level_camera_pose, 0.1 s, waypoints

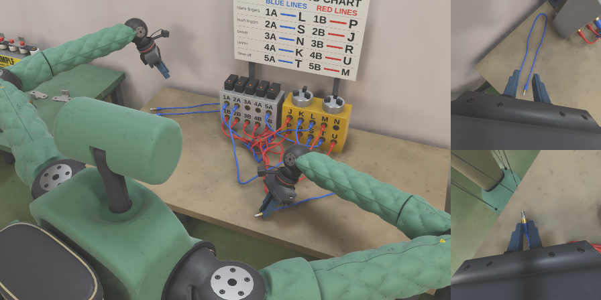R 89 1055 946, -46 87 -18, -36 0 93, 12. L -263 897 1537, 41 91 8, 20 0 -98, 27. Base. Camera 1076, -2 65 76, 100 3 0
R522764487454587482464500593012 L434724634541591508520500402027 B500500500

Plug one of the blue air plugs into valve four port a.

R522753492452587487475501597000 B500500501
